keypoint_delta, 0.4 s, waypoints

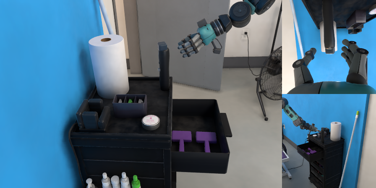R 135 351 903, -88 47 3, -3 0 -100, 64, tips 0 -40 122, 19 38 123, 0 38 123, -19 38 123. Camera 1380, -4 52 85, 100 7 0

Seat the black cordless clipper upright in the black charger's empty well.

R449527503499500491500500510t500505500i500493500m500493500r500493500
